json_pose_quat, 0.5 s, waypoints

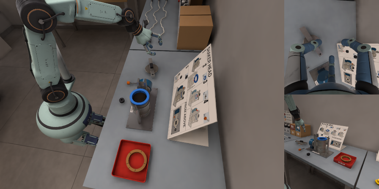R 489 291 183, 54 15 -83, 63 -73 28, 59, tips 0 -38 146, 33 19 146, -32 19 147. Camera 506 -439 731, -11 58 -81, 99 6 -9
{"arm": {"position": [0.489, 0.291, 0.183], "rotation": [0.035, 0.882, 0.367, 0.293], "gripper": 0.059, "thumb": [0.000, -0.038, 0.146], "index": [0.033, 0.019, 0.146], "middle": [-0.032, 0.019, 0.147]}}

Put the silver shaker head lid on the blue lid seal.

{"arm": {"position": [0.472, 0.300, 0.107], "rotation": [0.054, 0.906, 0.312, 0.280], "gripper": 0.060, "thumb": [0.000, -0.038, 0.147], "index": [0.032, 0.019, 0.147], "middle": [-0.032, 0.018, 0.147]}}
